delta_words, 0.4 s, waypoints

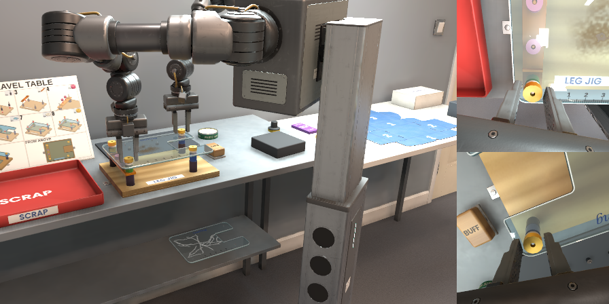R -154 496 1490, 0 100 0, -93 0 -37, 32. L -282 496 1224, -1 100 0, 95 1 31, 31. Base. Camera 1453, 1 36 93, 100 -2 0

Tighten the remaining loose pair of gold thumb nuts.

R near 1 ccw 17 close 13 L right 0 ccw 17 close 13 B500500500
